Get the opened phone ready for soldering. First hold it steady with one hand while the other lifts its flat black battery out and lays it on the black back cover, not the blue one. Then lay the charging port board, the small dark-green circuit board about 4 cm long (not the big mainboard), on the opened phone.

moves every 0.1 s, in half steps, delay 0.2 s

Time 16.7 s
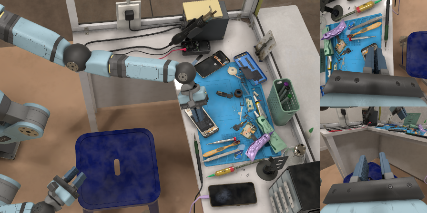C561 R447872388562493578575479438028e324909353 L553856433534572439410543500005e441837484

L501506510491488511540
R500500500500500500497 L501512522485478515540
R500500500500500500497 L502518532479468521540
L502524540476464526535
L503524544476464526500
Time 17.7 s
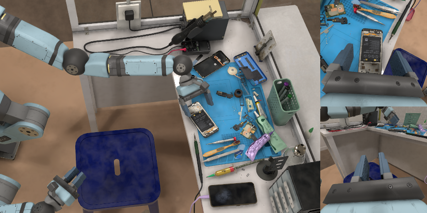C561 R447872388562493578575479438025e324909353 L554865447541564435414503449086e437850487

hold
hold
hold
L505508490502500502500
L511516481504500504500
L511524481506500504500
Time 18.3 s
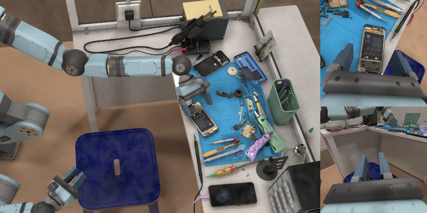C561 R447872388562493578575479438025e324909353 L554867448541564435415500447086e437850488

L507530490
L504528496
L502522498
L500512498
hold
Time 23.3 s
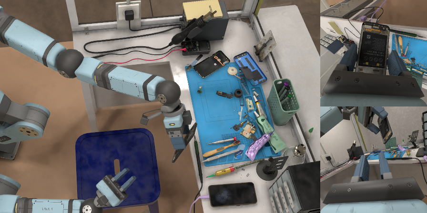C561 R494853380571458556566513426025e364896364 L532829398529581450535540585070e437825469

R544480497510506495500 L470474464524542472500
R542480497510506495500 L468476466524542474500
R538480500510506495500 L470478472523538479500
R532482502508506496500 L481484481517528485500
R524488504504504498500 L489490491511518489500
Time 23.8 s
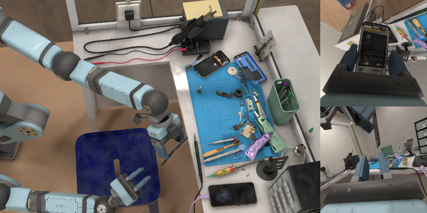C561 R506848379572449548562517424025e375889371 L523822388532584457572508569070e435822464

R512494503 L494496496
hold
L500500500500500500500
hold
R502498502500500500497
R508492505
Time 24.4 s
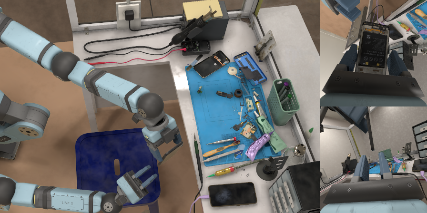C561 R509846379572447545561517423025e378886373 L521821387532585459578501563070e435821464

R519486511500500500497 L500498500
R529478520
R536472524
R538470526
R538472524
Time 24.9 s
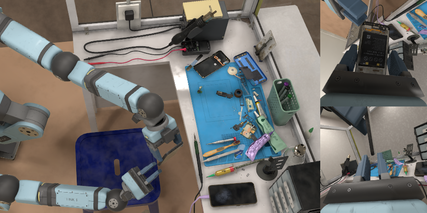C561 R515841383572447545561517423019e384881375 L521821387533585459578501563070e435821464

R529478520
R521484513498500500500
R510492507
hold
hold
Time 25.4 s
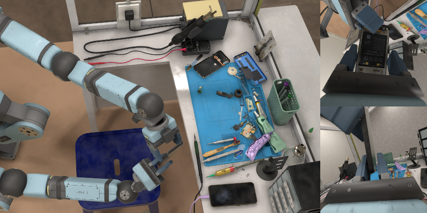C561 R523836388572448546562516423019e391873377 L521821387533585459578501563070e435821464

R500500500500500500497
hold
hold
R498500500500500500497
hold
R500500500500500500497
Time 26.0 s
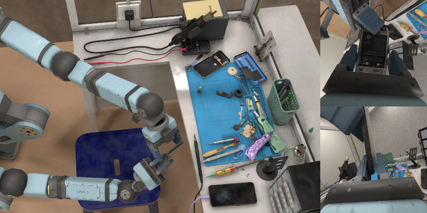C561 R523836388572448546561517423013e391873377 L521821387533585459578501563070e435821464

hold
R500500500500500500497
hold
hold
hold
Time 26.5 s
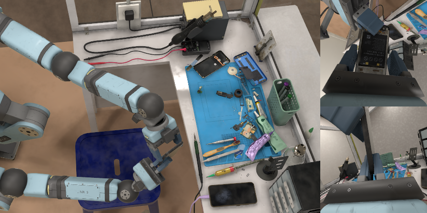C561 R523836388572448546562517423007e391873377 L521821387532585459578501563070e435821464

hold
L500500500500500500510
hold
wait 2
R502498498498500496500 L500500500496500496500
R504498496494500492500 L498502502489500491500
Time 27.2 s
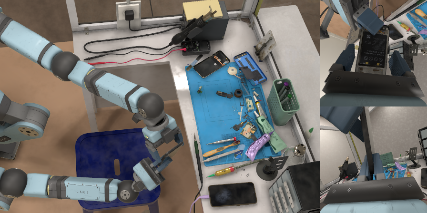C561 R523836388572448546561517423007e391873377 L521821387532585459578501562080e435821464

R506500494485500487500 L498506504479500483500
R509502489477500481500 L496508506468500474500
R513498485473500478500 L496508506462500468500
R511496485470500476500 L494506504462500468500
R509496487475500480500 L494504504466500474500
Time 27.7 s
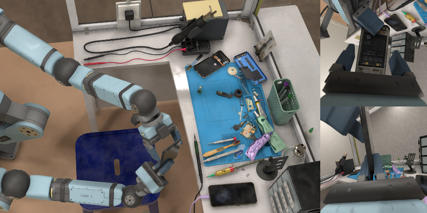C561 R525836385563447557562491422007e396866372 L521822388549562438578500562080e432843470

R507498492483500485500 L496502504475500480500
R504498496490500493500 L500502502485500487500
R502498498496500498500 L500500500
hold
hold
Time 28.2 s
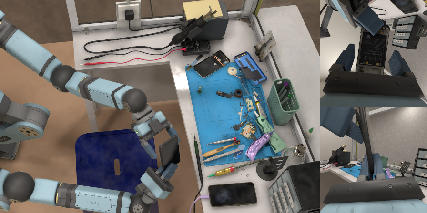C561 R526836383558448563561476424007e400857368 L520822389556545430578501562080e428856473

L500502500
hold
L500500500500500500497
hold
L502500502
L502500502500500500497
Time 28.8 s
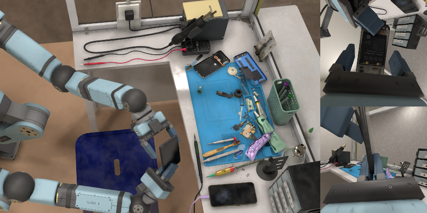C561 R526836383558448563561476424007e400857368 L520822389555545430578501562077e428856473

hold
L500498500500500500497
hold
L500500500500500500497
hold
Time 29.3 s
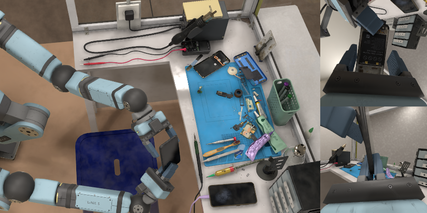C561 R526836383558448563561476424007e400857368 L520822389555545430578501562071e428856473

L500500500500500500497
hold
L500500500500500500497
hold
L500500500500500500497
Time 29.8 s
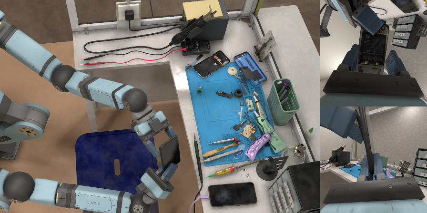C561 R526836383558448563561476424007e400857368 L520822389555545430578501562062e428856473

hold
L498500500500500500497
hold
L500500500
L500500500500500500497
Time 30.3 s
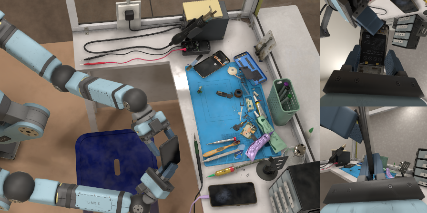C561 R526836383558448563561476424007e400857368 L520823389555545430578501562057e428856473

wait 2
L498486504
L493474508
L483468519
L480474529502500498500
L487482543512500493500
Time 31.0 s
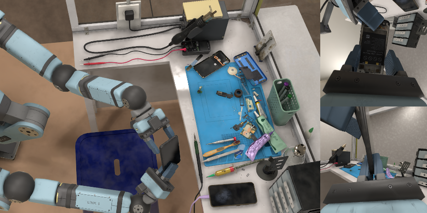C561 R526836383558448563561476424007e400857368 L518818391556545430578501562057e428856474

L497492554525500486500
L518506569537500480500
L537518582547502477500
L550526589553504479500
L554530591555506481500
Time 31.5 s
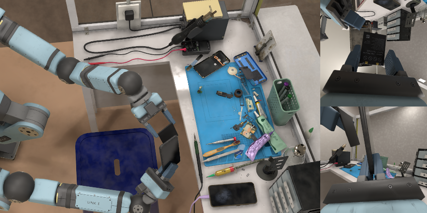C561 R526836383558448563561476424007e400857368 L521818408563553443576472558057e434856486

L554532591555508483500
L554534591555510485500
L556536593555512489500
L554538595556512491500
L552538595556514493500
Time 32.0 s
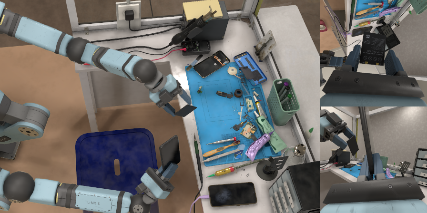C561 R526836383558448563561476424007e400857368 L537827433569565469572436526057e441849504

L550540595556516497500
L548540597556516501500
L546540597556516502500
L542540596554518505500
L538542594555520509500
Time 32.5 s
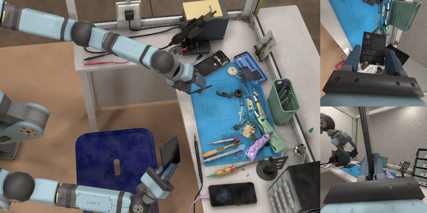C561 R526836383558448563561476424007e400857368 L552839460569572497570432477057e445841517

L534542594553520513500
L530542592553520515500
L526542591551520517500
L519544587549520519500
L513546579547518519500
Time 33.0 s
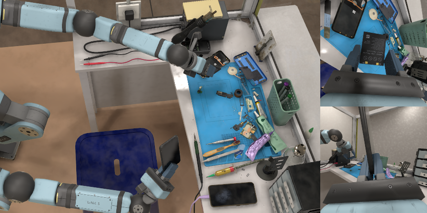C561 R526836383558448563561476424007e400857368 L562851486562575522567463435057e446834523

L506546568543516519500
L501540546531512516500
L498532524519508511500
L497518508
L498506500502500502500
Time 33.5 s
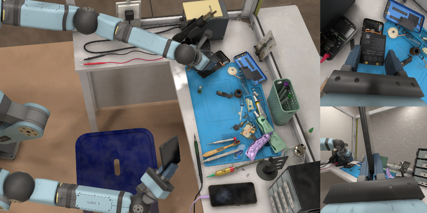C561 R526836383558448563561476424007e400857368 L564862502555573540559499420057e446833523

hold
L500498500
L502502502
L506514504
L510528505
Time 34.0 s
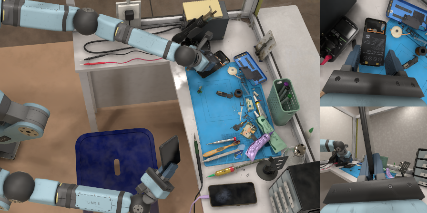C561 R526836383558448563561476424007e400857368 L564864502555573540560500420057e446833523

L510536507
L506536506
L504530502
L502520500500500500509
L500510500
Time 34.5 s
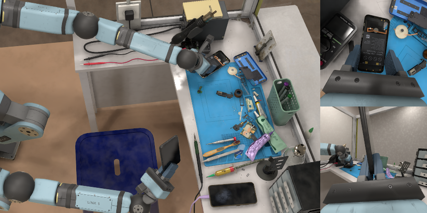C561 R526836383558448563561476424007e400857368 L566872503555573540560500420057e446835518

hold
hold
hold
hold
L500484500
L500468496498500498500
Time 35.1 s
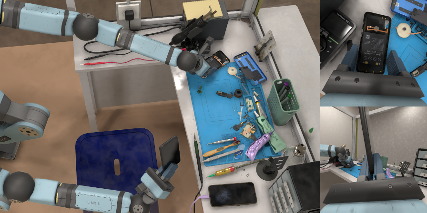C561 R526836383558448563561476424007e400857368 L566874504554573540560500420066e446835518

L499454482487494491500
L496448464473490486500
L488446441463486482500
L481450423455482481518
L476452411451480483500
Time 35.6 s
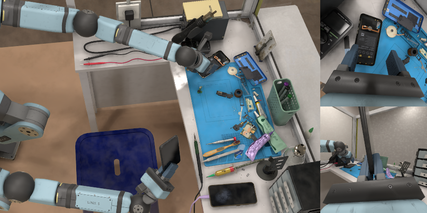C561 R526836383558448563561476424007e400857368 L564861495559575531564480426066e446835522

L470456410451480485500
L466458406451480487500e496518492
L462460404449480491500e495518486
L460460402449480493500
L458460402448480495500
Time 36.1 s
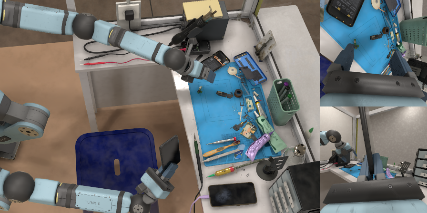C561 R526836383558448563561476424007e400857368 L555849470565576506571442459084e445840521

L454462401448482499500
L452462403448482501500
L450462403448480505500
L448464403448482507500
L448464405448484509500
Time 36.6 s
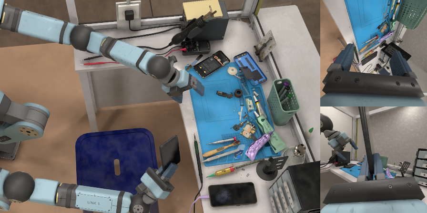C561 R526836383558448563561476424007e400857368 L541838443566573481575434506084e442847510

L446464407449484513500
L446464409449484515500
L446466409449486517500
L448468411451488521500
L451468415453488523500
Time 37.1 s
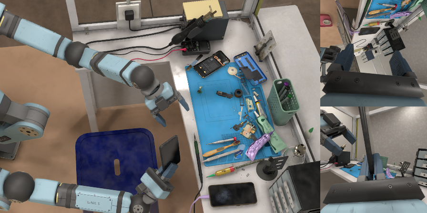C561 R526836383558448563561476424007e400857368 L526828417561566456578458546084e437853494

L457474421455490523500
L465480426459492521500
L482488443471494516500
L496494462483498509500
L503498482490500505500
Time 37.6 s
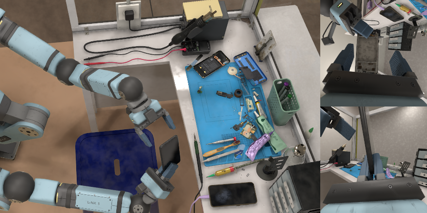C561 R526836383558448563561476424007e400857368 L515821397553557437578496562084e431855478

hold
L500500500
hold
hold
L507502492
L515504483
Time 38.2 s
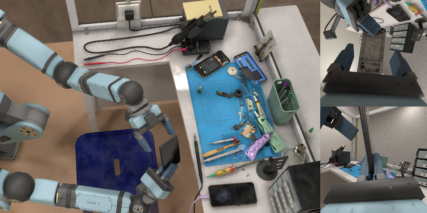C561 R526836383558448563561476424007e400857368 L515821394551556435578501562084e430855476

L521502477
L520502475
L517500477
L513502483
L507500492
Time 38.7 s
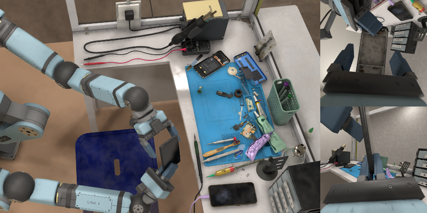C561 R526836383558448563561476424007e400857368 L520822388551556435578501562084e431849473

hold
hold
L500500500500500500483
hold
hold
hold
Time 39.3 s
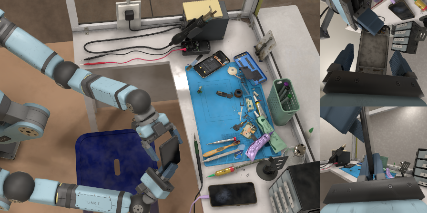C561 R526836383558448563561476424007e400857368 L521822387551556435578501562078e431848472

hold
L500500500500500500496
hold
hold
R500500502500500500517
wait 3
R494504492 L500498500
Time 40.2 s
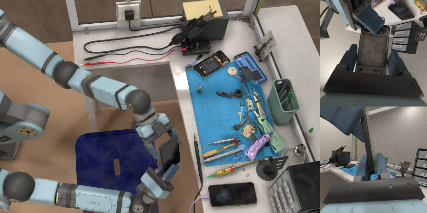C561 R526836383558448563561476424024e400857368 L521822387551556435578500562070e431848472

R485514481 L498494502
R474524470 L498490502
R466530462 L498486502
R466530462 L498480504
R474524470 L498474506498498502500
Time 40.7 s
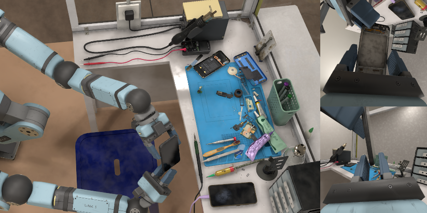C561 R522839379558448563561476424024e395865365 L521820387551556435578500562070e432847472

R483514483 L501474514493492508500
R492506493 L507480522485484519500
L516492527480476527500
L520506531474470534500
L520516535472468538500
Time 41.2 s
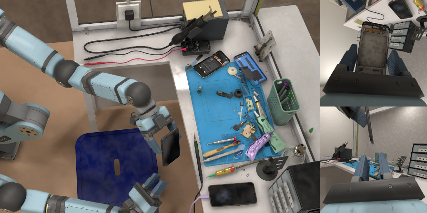C561 R517844373558448563561476424024e391870363 L522815391551556435572514568070e432845471

L522522537472468538500
L524526537472466538500
R500500500 L522528535470466538500
L522530537472466538500
L524532539472466538500
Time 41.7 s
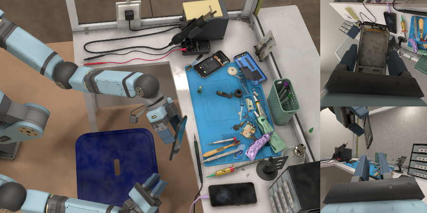C561 R517844373558448563561476424024e392870363 L528820401550558436535554577070e431848470

L524532539472466538500
L524534537472466538500
L524534539472466538500
L524534539474466538500
L524536539474468538500
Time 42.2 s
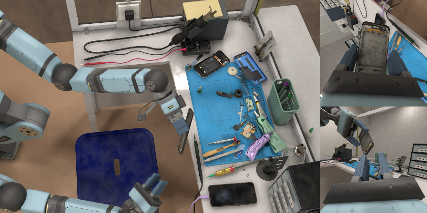C561 R517844373558448563561476424024e392870363 L535829411549560436486577562070e430849470

L524536539474466538500
L525538541474466538500
L523536541474466538500
L525538541474466538500
L525538541474466538500
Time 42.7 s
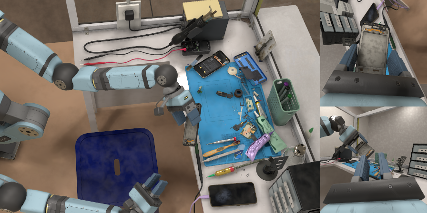C561 R517844373558448563561476424024e392870363 L542840422546562437441575531070e431849472

L525540541474466540500
L525540541476464540500
L523542541476464540500
L522544539476466540500
L522546539476466538500
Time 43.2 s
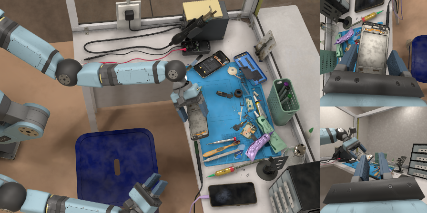C561 R517844373558448563561476424024e392870363 L550851433543565437413548490070e434846475

L523548541476464538500
L518552535480466537500
L514556527484474531500
L509550517489482521500
L505540510495490510500
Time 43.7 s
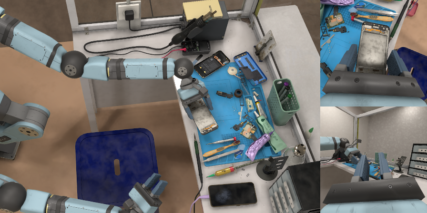C561 R517844373558448563561476424024e392870363 L556865443539567437411509454070e438842483

L500528502
L500524500
L500518500500500500513
L500508500
hold
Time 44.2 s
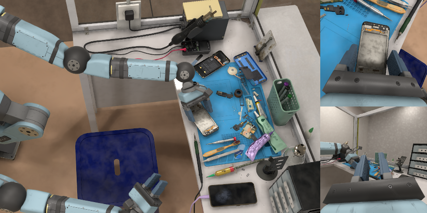C561 R517844373558448563561476424024e392870363 L557875445538567437414501449070e439842485

hold
hold
hold
L500484500
L500468504500498500500
L497462522500486504500
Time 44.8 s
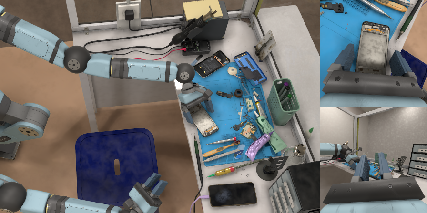C561 R517844373558448563561476424024e392870363 L557873445539567437414500448083e439842485

L495468548502470508500
L493480579505456510500
L490490603505448510467
L487496605504450508500
L486498595506456504500
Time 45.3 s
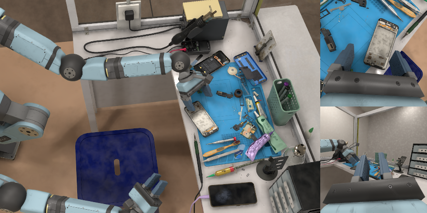C561 R517844373558448563561476424024e392870363 L555867462551572453435497424083e433853481

L490500571506468502500
L495502544506480502500
L497502522504490500500
L498500506502496500500
L500500500
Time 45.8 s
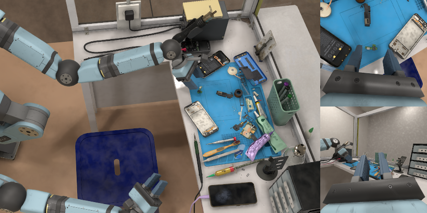C561 R517844373558448563561476424024e392870363 L553866479561574471457500410050e429860482

hold
L504502500
L516510493
L527518486500500498500
L533526484498500496500
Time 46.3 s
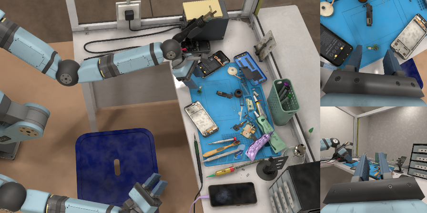C561 R517844373558448563561476424024e392870363 L555867478560574471457500410050e430859482

L529530488
L516530493
L504524498
L500514500
hold
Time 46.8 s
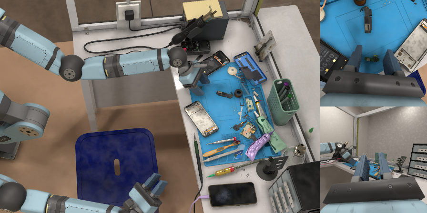C561 R517844373558448563561476424024e392870363 L560875475562573471457500410050e433856485

hold
L500500500500500500497
hold
hold
L500498500500500500497
hold
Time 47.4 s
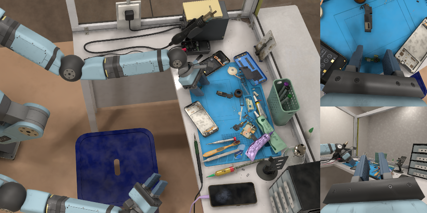C561 R517844373558448563561476424024e392870363 L560875475562573471457500410047e433856485

L500500498500500500497
hold
L500500500500500500497
hold
L500500500500500500497
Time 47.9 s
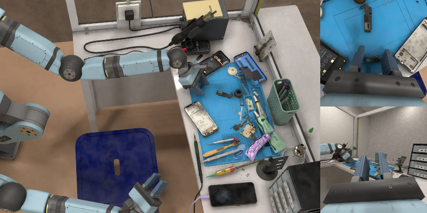C561 R517844373558448563561476424024e392870363 L560875475562573471457500410038e433856485

hold
L500500500500500500497
hold
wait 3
L500486500
L500472496
